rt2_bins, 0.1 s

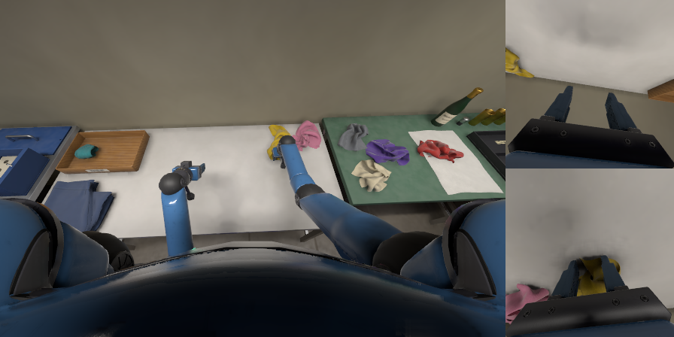R 659 -153 16, 27 4 -96, -16 99 0, 42. L 481 259 208, 71 0 -71, 0 100 0, 61. Base. Head 0 60. Camera 97 0 861, 50 0 -87, 0 -100 0

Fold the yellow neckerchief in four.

0 128 128 128 128 128 128 156 128 128 128 128 128 128 89 128 128 128 128 128
